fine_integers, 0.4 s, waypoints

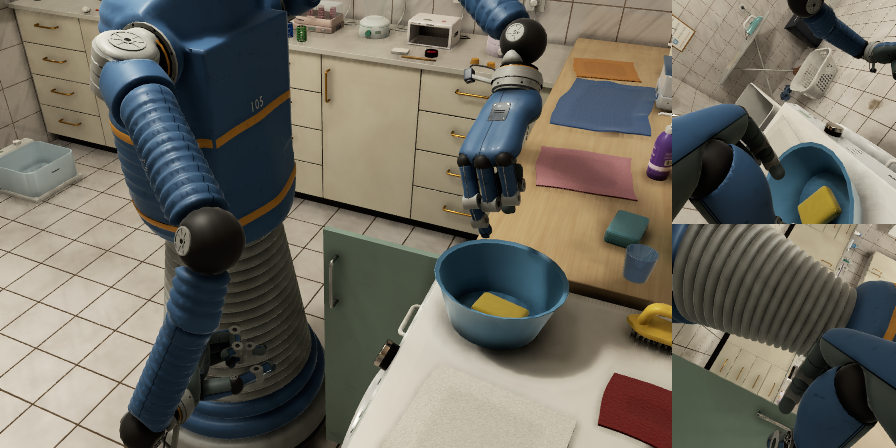R 327 -356 659, 64 75 -14, -76 65 0, 14, tips 27 48 198, 28 104 200, 11 71 119, -18 65 106. L 760 -185 1060, 28 -6 -96, 21 98 0, 45, tips 26 -26 198, 26 -124 199, 11 -70 119, -18 -65 107. Camera 912 -1199 1669, -36 76 -54, 90 43 0
32671,-35565,65883,-7315,15905,6411,1398,2667,4751,19790,2827,10423,20036,1115,7057,11946,-1820,6489,10631,75981,-18535,106008,2933,28358,-490,4530,2648,-2571,19789,2630,-12404,19944,1073,-6977,11934,-1836,-6479,10672

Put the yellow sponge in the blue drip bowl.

32641,-35557,65876,-7324,15930,6392,1424,2674,4788,19737,2811,10409,20029,1110,7104,11906,-1818,6489,10644,72263,-10684,109053,3022,28525,-476,4527,2647,-2545,19793,2641,-12344,19927,1069,-6980,11950,-1834,-6480,10626
